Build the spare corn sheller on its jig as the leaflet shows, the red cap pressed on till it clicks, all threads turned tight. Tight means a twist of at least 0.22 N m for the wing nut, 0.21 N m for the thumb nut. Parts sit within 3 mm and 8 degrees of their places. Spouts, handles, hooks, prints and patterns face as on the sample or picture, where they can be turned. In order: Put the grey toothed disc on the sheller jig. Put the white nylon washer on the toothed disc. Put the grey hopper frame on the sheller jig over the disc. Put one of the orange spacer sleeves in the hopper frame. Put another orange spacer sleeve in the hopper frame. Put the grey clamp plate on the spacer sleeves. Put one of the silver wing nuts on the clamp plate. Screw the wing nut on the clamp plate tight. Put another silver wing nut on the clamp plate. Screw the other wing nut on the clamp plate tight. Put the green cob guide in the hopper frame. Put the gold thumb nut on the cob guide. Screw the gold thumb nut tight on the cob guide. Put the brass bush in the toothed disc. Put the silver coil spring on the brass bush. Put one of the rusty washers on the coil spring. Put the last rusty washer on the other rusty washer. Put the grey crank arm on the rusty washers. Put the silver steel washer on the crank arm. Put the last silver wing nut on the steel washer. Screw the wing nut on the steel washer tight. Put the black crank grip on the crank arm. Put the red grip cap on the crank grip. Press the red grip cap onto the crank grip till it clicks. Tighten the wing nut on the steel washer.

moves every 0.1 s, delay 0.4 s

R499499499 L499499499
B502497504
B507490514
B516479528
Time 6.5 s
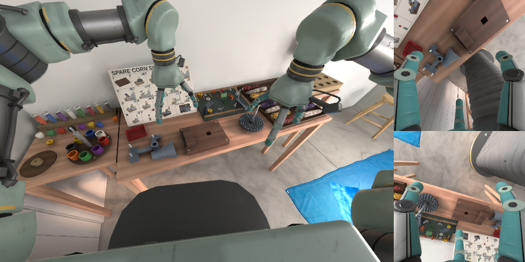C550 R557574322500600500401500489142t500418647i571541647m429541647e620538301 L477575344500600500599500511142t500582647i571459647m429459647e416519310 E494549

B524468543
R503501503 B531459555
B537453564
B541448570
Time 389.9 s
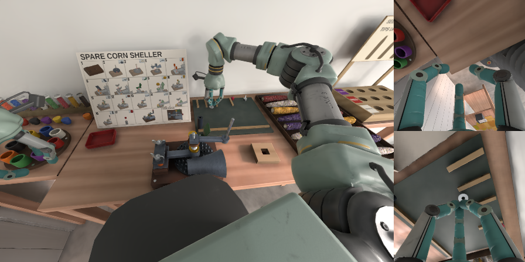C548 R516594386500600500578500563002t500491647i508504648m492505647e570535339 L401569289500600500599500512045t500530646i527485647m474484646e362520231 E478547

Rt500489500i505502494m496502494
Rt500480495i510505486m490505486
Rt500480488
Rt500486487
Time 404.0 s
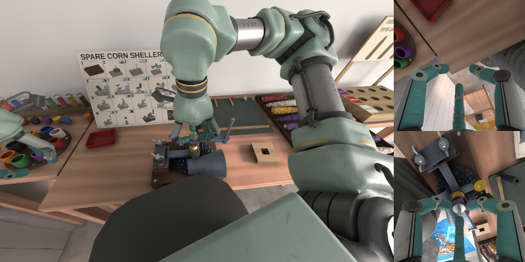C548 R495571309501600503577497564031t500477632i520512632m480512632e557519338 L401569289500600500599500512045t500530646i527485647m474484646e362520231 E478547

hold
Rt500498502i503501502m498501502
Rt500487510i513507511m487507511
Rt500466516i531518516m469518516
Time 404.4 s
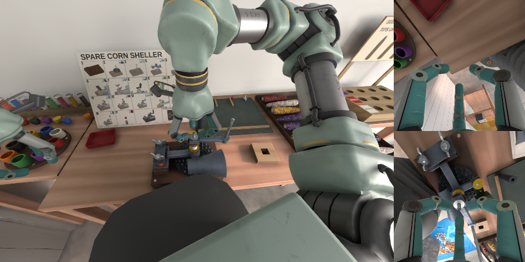C548 R495567309501600503577497564031t500477632i520512632m480512632e558517337 L401569289500600500599500512045t500530646i527485647m474484646e362520231 E478547

Rt500453512i543525512m457525512
Rt500459503i537521503m463521503
Rt500475497
hold
Rt500496499
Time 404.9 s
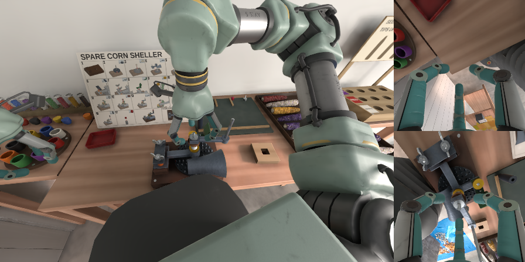C548 R495567309501600503577497564080t500452647i541524647m459524647e557517337 L401569289500600500599500512045t500530646i527485647m474484646e362520231 E478547

Rm499501499
R501495500t500512500i493496499m507496499
R501489500t500514500i490494499m510494499
R501485503500501501500t500511500i491495500m509495500
R502484508500503501500t500507500i490494500m510495500
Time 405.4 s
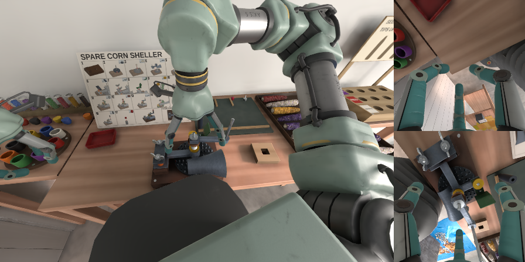C548 R495567309501600503577497564142t500418646i570540647m430540647e557517337 L401569289500600500599500512045t500530646i527485647m474484646e362520231 E478547

R503489519500507500500t500505500i489494500m510494500
R504496531501511500500t500505500i490494500m510494500
R505503541501514500500t500505500i490494500m510494500
R506508546501516500500t500507500i490494500m510494500
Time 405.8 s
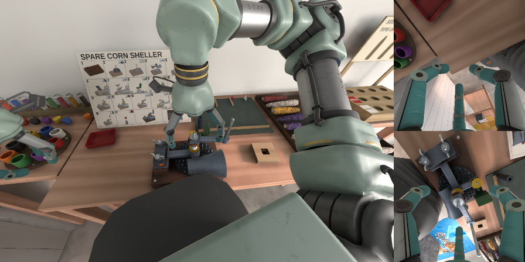C548 R495565309501600503577497564124t500431647i561535647m439535647e558515336 L401569289500600500599500512045t500530646i527485647m474484646e362520231 E478547

R506509548501516500500t500508500i490494500m510494500
R506509548501516500500t500508500i490494500m510494500
R506509548502516501500t500508500i490494500m510494500
R507509547502517501500t500508500i489494500m511494500
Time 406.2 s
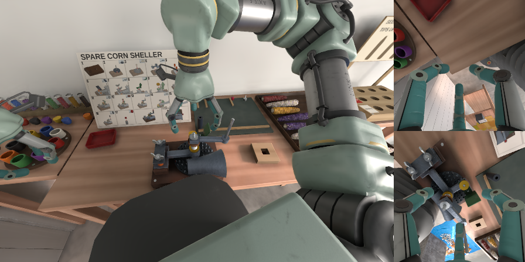C548 R496563318501600503583497555101t500438647i549528647m451528647e562515335 L401569289500600500599500512045t500530646i527485647m474484646e362520231 E478547

R509510545502517501500t500510500i489494500m511494500
R511510544501517500500t500512500i489494500m511494500
R513510542501517500500t500512500i489494500m511494500
R516509541501517500500t500513500i489494500m511494500
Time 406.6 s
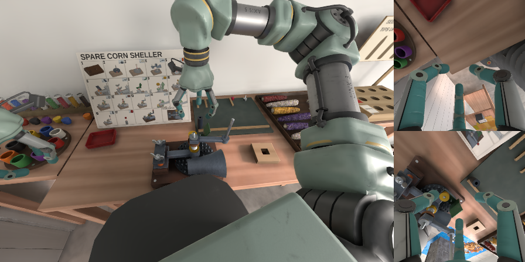C548 R498566336501600504593497536072t500449647i535520647m465520647e566517335 L401569289500600500599500512045t500530646i527485647m474484646e362520231 E478547

R518509539502516500500t500513500i495497500m505497500
R521509537502516500500t500513500i495497500m505497500
R523509535502516501500t500513500m504498500
R525509534501517501500t500505498i490494496m510494496
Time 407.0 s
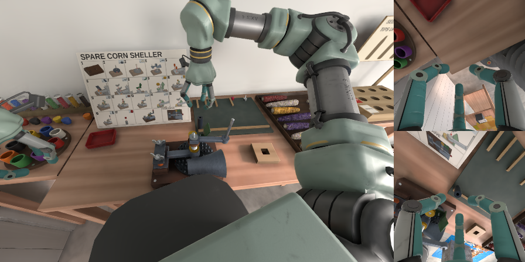C548 R501570352502600504599497517043t500464647i522513647m478513647e568520336 L401569289500600500599500512045t500530646i527485647m474484646e362520231 E478547

R526509533501517501500t500503499i498499499m502499499
R526509533501517500500t500502500
R528509531502517500500
R529510530502517500500i502501501
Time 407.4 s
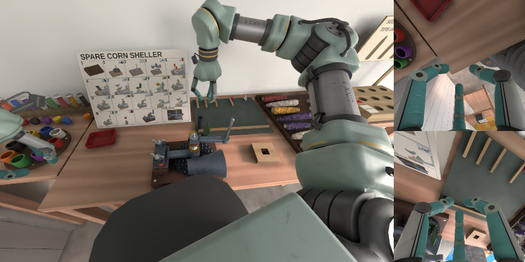C548 R508574364502600505600498498022t500480647i516509647m484509647e571523336 L401569289500600500599500512045t500530646i527485647m474484646e362520231 E478547

R532510528502517500500
R534509527501517501500
R537509525501517501500
R539509523502516501500
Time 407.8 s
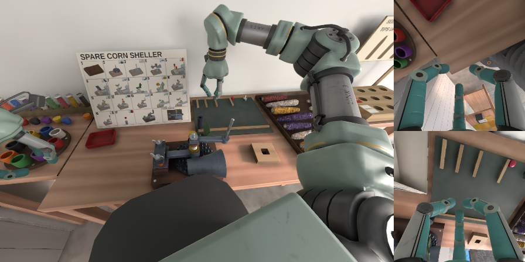C548 R517577376503600506598498478018t500483647i514508646m486508646e574526336 L401569289500600500599500512045t500530646i527485647m474484646e362520231 E478547

R542509521502516500500
R543509519502516500500
R545509518501517500500
R545509517501517501500
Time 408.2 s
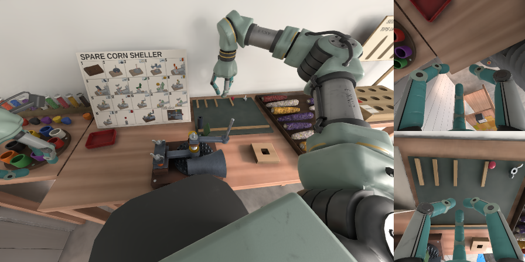C548 R526580384503600506592499461018t500483647i515508646m486509646e578529335 L401569289500600500599500512045t500530646i527485647m474484646e362520231 E478547

R545509517501516501500
R544508517502516501500
R540508515502514500500
R534508512501512500500
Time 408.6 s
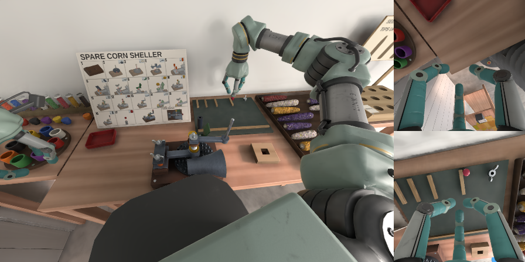C548 R542584392504600507582500442018t500483647i515508646m486509646e584532334 L401569289500600500599500512045t500530646i527485647m474484646e362520231 E478547

R524509508501509500500
R514510505
R506509502
hold
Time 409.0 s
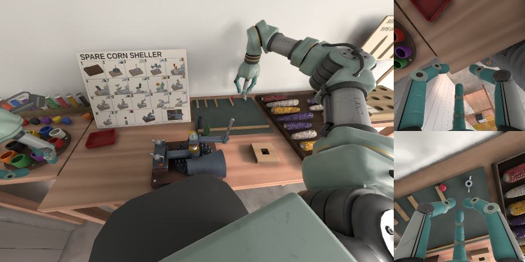C548 R557588398504600507570502429018t500483647i515508646m486509646e588535332 L401569289500600500599500512045t500530646i527485647m474484646e362520231 E478547

hold
hold
hold
hold
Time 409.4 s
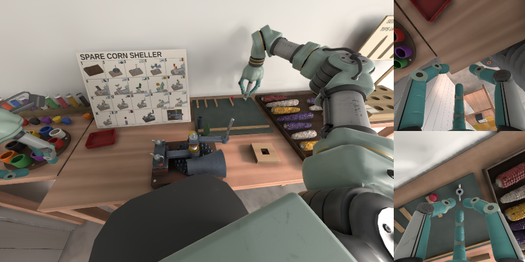C548 R562591400505600508565503424018t500483647i515508646m486509646e589537332 L401569289500600500599500512045t500530646i527485647m474484646e362520231 E478547

hold
hold
hold
hold
R499498498
hold
R499498498
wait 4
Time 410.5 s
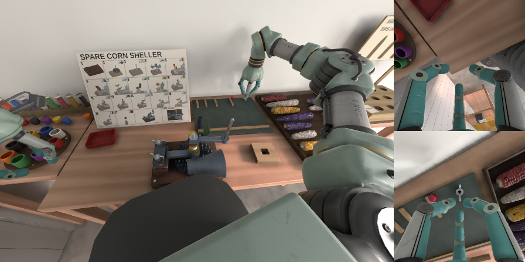C548 R562592400505600508566503425018t500483647i515508646m486509646e590537332 L401569289500600500599500512045t500530646i527485647m474484646e362520231 E478547

hold
R501507498499499500500
R501514498
R501520498499498500500
R501519499
R500513498
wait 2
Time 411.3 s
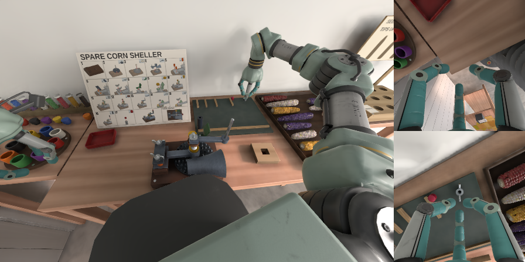C548 R562593400505600507566502425018t500483647i515508646m486509646e590538332 L401569289500600500599500512045t500530646i527485647m474484646e362520231 E478547

R500498499
hold
hold
Rt500505500i496498500m503498500
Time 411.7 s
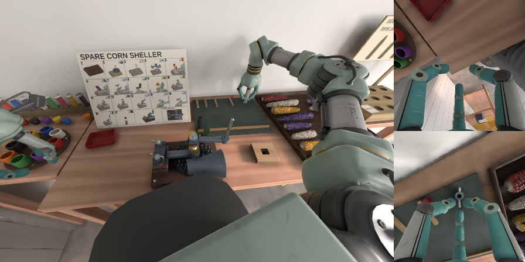C548 R562599400505600507567502426018t500483647i515508646m486509646e590541332 L401569289500600500599500512045t500530646i527485647m474484646e362520231 E478547

hold
Rt500505500i496497500m503498500
Rt500505500i496497500m504498500
Rt500505500i496497500
Rt500505500i495498500m504498500
Rt500500499i499500500m504498501
